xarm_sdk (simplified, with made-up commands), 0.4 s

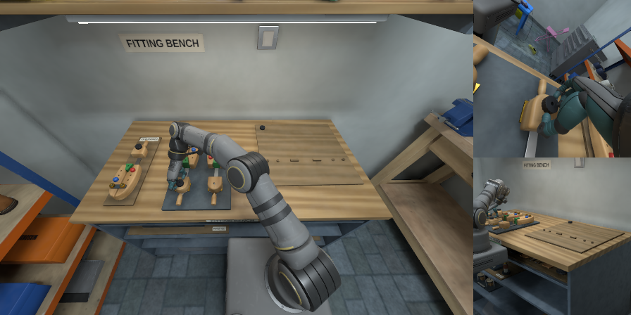R 365 388 55, 0 0 -100, -92 40 0, 22, tips 13 15 90, 14 63 91, 6 36 62. Base. Head 0 49. Camera 17 160 624, 65 0 -76, 0 -100 0
arm.set_servo_cartesian([365.4, 388.2, 54.9, 179.9, -0.2, -113.3])
arm.set_gripper_position(228)
arm.move_thumb(13.3, 15.2, 90.4)
arm.move_index(13.5, 62.7, 91.3)
arm.move_middle(5.6, 36.2, 62.4)
base.move(0.0, 0.0, 0.0)
head.move(0.1, 49.4)

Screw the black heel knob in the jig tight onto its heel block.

arm.set_servo_cartesian([364.8, 389.0, 54.7, 180.0, -0.3, -113.8])
arm.set_gripper_position(165)
arm.move_thumb(14.3, 19.2, 90.4)
arm.move_index(14.5, 57.8, 91.3)
arm.move_middle(5.6, 36.3, 61.8)
